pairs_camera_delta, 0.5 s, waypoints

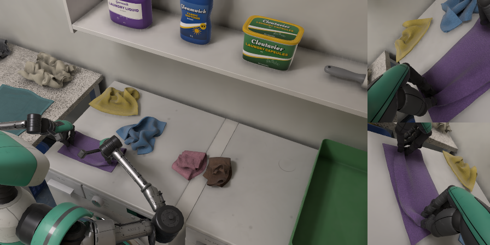R -300 147 1506, -1 69 73, -32 -69 65, 1, tips 15 37 125, 22 53 126, 3 52 127, -13 47 121, -27 49 109. L -474 83 1566, 0 69 73, -57 60 -57, 0, tips 16 -36 125, 21 -51 126, 8 -50 126, -13 -47 122, -28 -49 109. Base. Camera 2066, 0 -69 -72

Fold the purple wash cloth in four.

R: position x=+1 y=+4 z=-3 rotation rx=-0.1 ry=+0.0 rz=+0.0 grip=+36 thumb thumb_x=+0 thumb_y=-17 thumb_z=-1 index index_x=-1 index_y=+21 index_z=-1 middle middle_x=+1 middle_y=+21 middle_z=-2 ring ring_x=+0 ring_y=+23 ring_z=+0 little little_x=-1 little_y=+24 little_z=+0 | L: position x=-3 y=+2 z=-2 grip=+35 thumb thumb_x=+0 thumb_y=+16 thumb_z=+0 index index_x=-1 index_y=-22 index_z=+0 middle middle_x=-3 middle_y=-21 middle_z=+0 ring ring_x=+0 ring_y=-26 ring_z=+0 little little_x=+0 little_y=-24 little_z=+0 | base forward=+0 left=+0 turn_left=+0.0
